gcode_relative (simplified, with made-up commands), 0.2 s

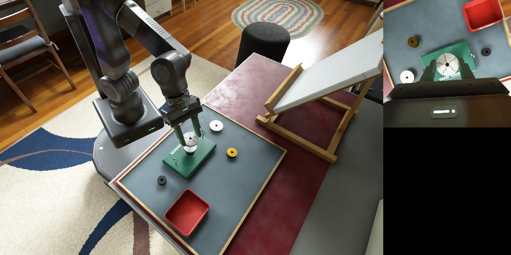R 469 84 117, 45 3 -89, 6 -100 0, 49. Camera 797 -129 670, -51 34 -79, 54 84 1

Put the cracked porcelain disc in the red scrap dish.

G91 G1 X14.4 Y-10.7 Z12.2 A-0.1 B0.1 C-1.5 S43.7
